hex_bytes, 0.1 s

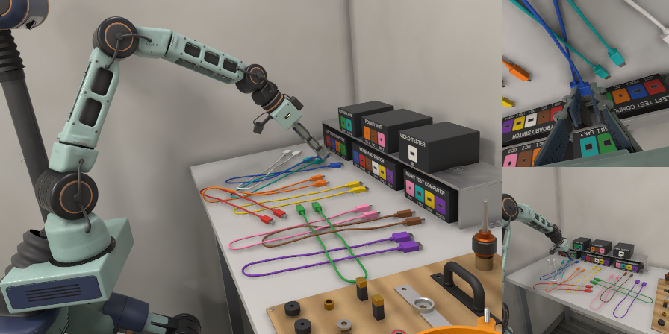R 140 393 1251, 58 81 10, -17 0 99, 19. Base. Camera 444, -4 32 95, 99 14 0

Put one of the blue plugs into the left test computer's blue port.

81890D7F37D78017D0FF4800800800
